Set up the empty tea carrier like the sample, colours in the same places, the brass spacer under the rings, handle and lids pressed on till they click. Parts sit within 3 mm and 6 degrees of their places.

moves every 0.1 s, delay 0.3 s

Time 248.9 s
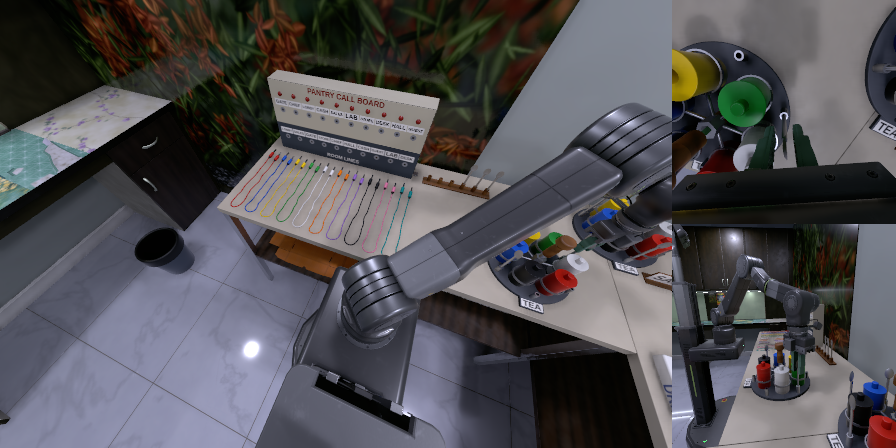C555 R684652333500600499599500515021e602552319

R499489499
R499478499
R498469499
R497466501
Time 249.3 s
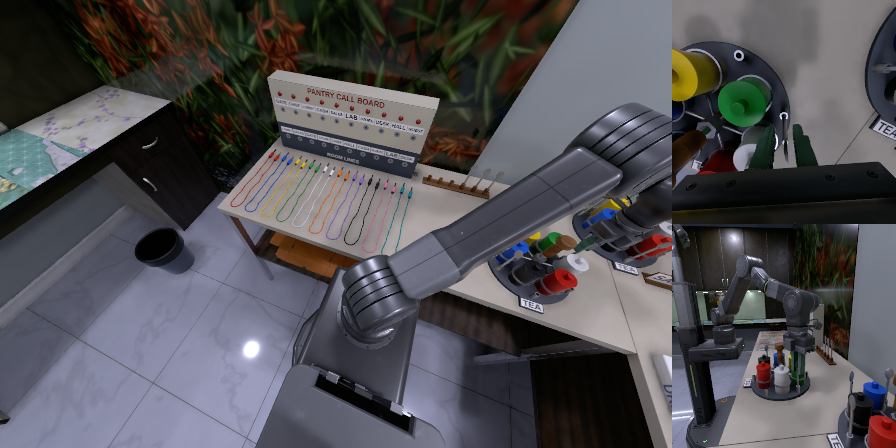C555 R684651333500600499599500515021e602551319

R494470507500497500500
R489478514500493500507
R481487527500489500500
R474492537500486500500
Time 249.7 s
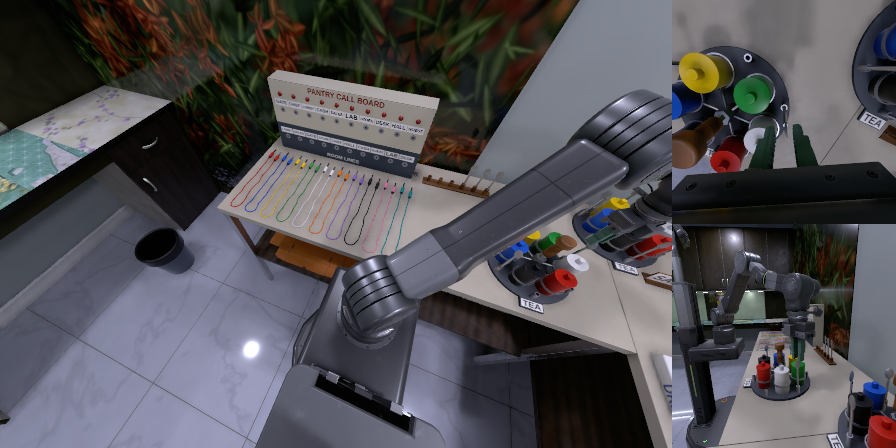C555 R684638333500600500599500516021e599547318

R470496543500485500500
R469498544500484500500
R469499544500484500500
R469499544501484501500
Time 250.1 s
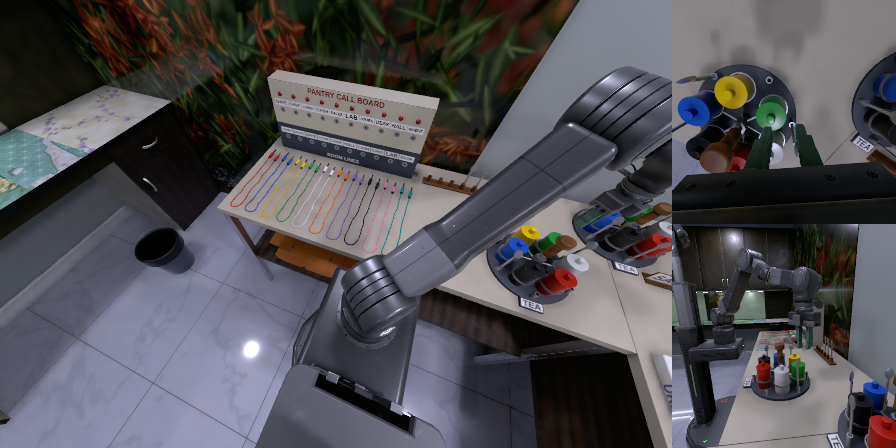C555 R676633346501600499594500533028e593542322

R469499544501484501500
R469499544500484500500
R469499544500484500500
R469499544501484500500
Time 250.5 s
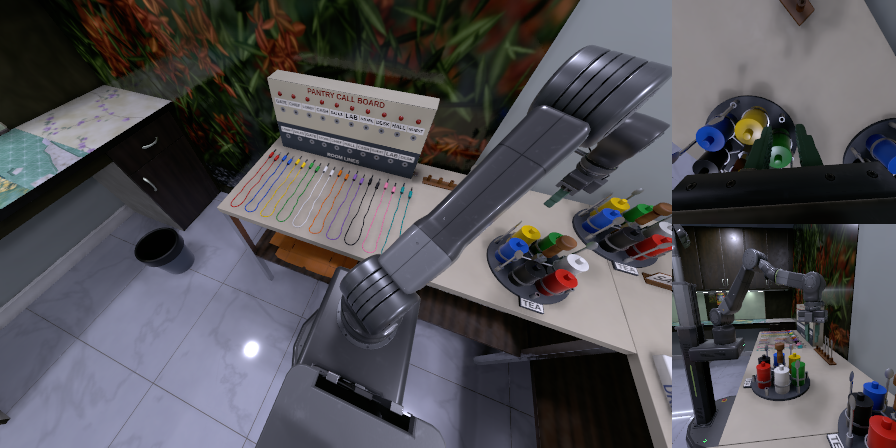C555 R663633366500600500584500555028e585539331

R469499544501484500500
R469499544500484500500
R469499544500484500500
R469499543500484500500
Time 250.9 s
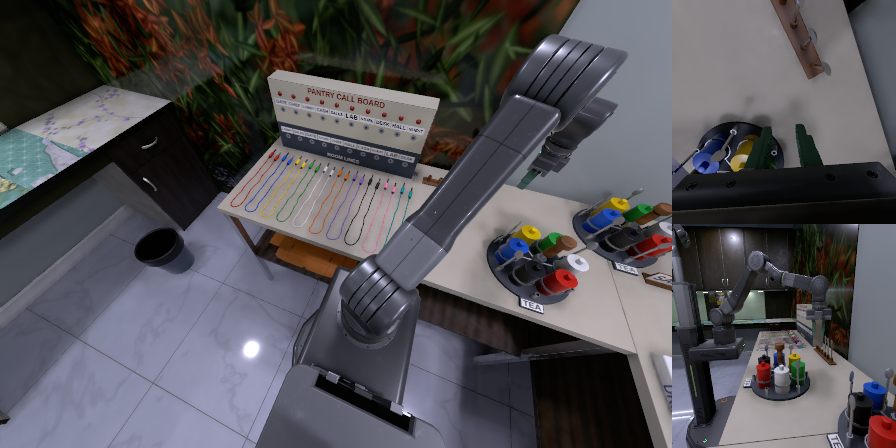C555 R650633385500600500568500574028e578538339

R470498541500485500500
R473499538501486500500
R480499529501489500500
R487499518500493500500
